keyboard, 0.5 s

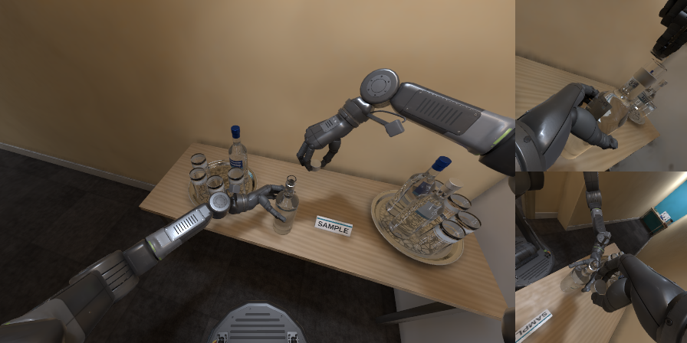R 160 381 376, 0 100 0, -99 0 -15, 24, tips 16 27 124, 24 65 125, 7 66 125, -10 43 56, -22 42 51. L 97 549 349, 89 28 -36, -37 0 -93, 91, tips 15 6 124, 22 -100 125, 4 -100 126, -12 -100 121, -27 -99 105. Base. Head 0 47. Camera 700, 0 74 67, 100 0 0

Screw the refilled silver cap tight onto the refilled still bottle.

R> a55 r22 s21 q18 x14
